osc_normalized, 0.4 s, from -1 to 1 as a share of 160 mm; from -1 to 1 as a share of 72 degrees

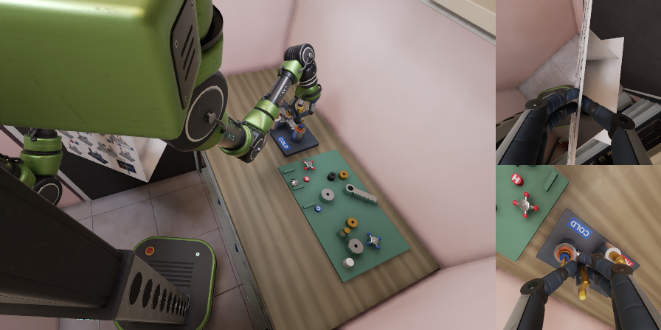R 535 -543 1018, 2 6 -100, 35 94 6, 2, tips 0 -9 145, 12 9 147, -12 11 146. L 406 223 1072, -4 29 -96, 94 -32 -13, 0, tips 0 7 144, 12 -6 146, -12 -7 146. Base. Camera -175 -321 1671, 56 -4 -82, 5 -100 8

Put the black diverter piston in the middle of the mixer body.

[0.342, 0.054, -0.136, 0.018, -0.011, 0.029, 1.00, 0.000, 0.000, 0.000, 0.000, 0.000, 0.000, 0.000, 0.000, 0.000, 0.000, 0.000, 0.000, 0.000, 0.000, 0.000, 1.00, 0.000, 0.000, 0.000, 0.000, 0.000, 0.000, 0.000, 0.000, 0.000, 0.000, 0.000, 0.000]
